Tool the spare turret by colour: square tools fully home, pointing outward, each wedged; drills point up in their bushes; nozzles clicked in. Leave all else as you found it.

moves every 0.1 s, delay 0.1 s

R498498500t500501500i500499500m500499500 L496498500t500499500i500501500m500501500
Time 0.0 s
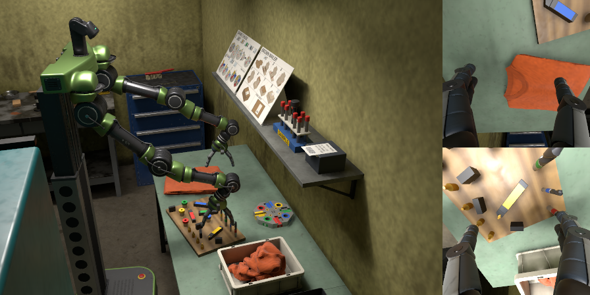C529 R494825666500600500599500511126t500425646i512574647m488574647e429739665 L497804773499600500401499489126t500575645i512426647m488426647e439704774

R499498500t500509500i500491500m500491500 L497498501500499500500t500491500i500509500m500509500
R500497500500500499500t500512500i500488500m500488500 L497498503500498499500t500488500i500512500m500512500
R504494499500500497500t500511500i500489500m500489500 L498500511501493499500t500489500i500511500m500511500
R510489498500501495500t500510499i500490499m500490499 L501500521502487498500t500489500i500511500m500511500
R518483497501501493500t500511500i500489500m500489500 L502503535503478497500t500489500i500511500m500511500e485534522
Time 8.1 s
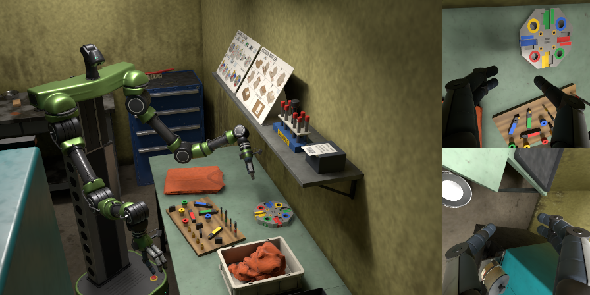C529 R431796556546574451551433447070t500456646i512543647m488543647e365771638 L541806742522597488502487401059t500539645i512462647m488462647e446784775

B498521424
B498520428
B498519432
B498518437
B498516442
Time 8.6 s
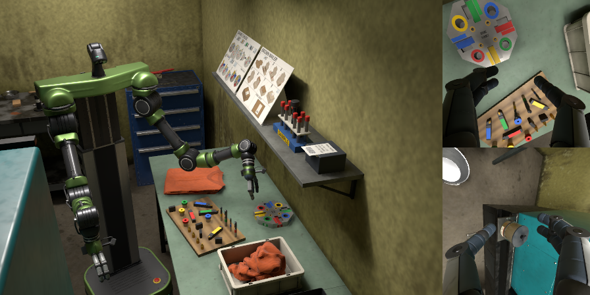C529 R382796547531574440535433435070t500456646i512543647m488543647e341771644 L539805695518597482474487404059t500539645i512462647m488462647e456784753

B498515449
B498513455
B498511462
B499508469
B499506476
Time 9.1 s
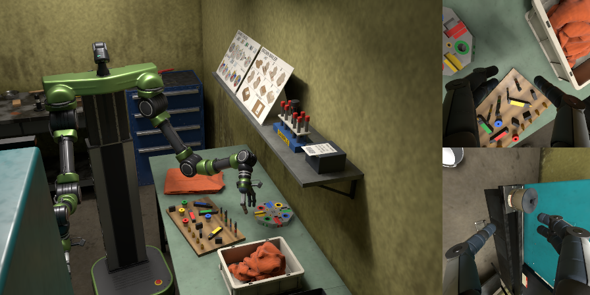C529 R350796549520574435523432430070t500456646i512543647m488543647e326771652 L531805667515597479458487410059t500539645i512462647m488462647e460784737

B499504484
B500503492
hold
hold
hold
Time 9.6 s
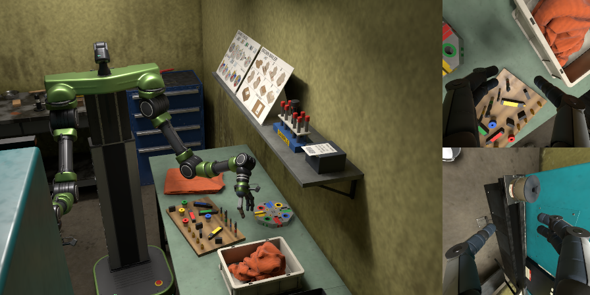C529 R343796550517574435520432429070t500456646i512543647m488543647e322771655 L528805661514597479454487412059t500539645i512462647m488462647e460784732

hold
hold
L500499504500499500500
L502499509500498501500
L506499522501494502500
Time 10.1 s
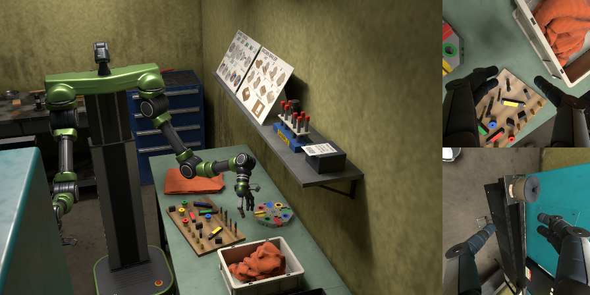C529 R343796550517574435520433429070t500456646i512543647m488543647e322771655 L528805661514597479455487412059t500539645i512462647m488462647e460784733

L510499537502490504500
L514500554503485506500
L518502565503481507500
L520511572504479507500
L521521575504478507500
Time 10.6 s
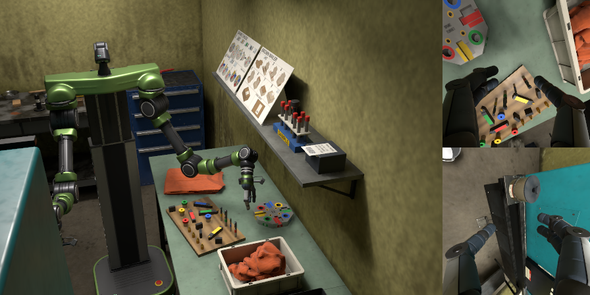C529 R343796550517574435520433429070t500456646i512543647m488543647e322771655 L534806682510598485475488404059t500539645i512462647m488462647e460786740

L521535575505478507500
L521545576505478506500
L521551575506478506500
L520552573506479505500
L518549564505481504500
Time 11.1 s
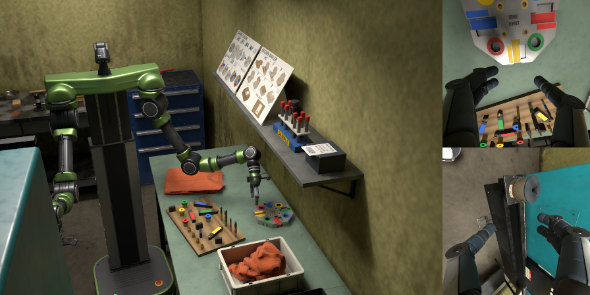C529 R343796550517574435520432429070t500456646i512543647m488543647e322771655 L544824715503600494509494401059t500539645i512462647m488462647e459790752

L514544554504485503500
L509531536503490501500
L505518521503494500500
L501507509
hold
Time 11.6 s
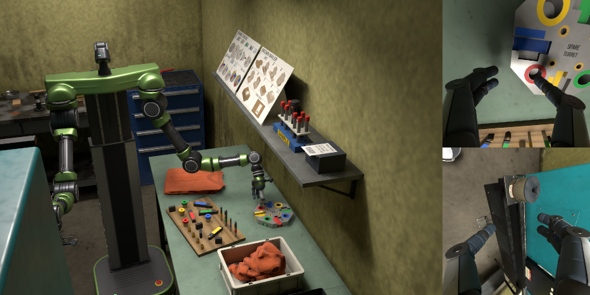C529 R343796550517574435520432429070t500456646i512543647m488543647e322771655 L550840734500600500527500404059t500539645i512462647m488462647e459791759

hold
L499499500
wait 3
L499502500
L498506500499500500500
L498510500
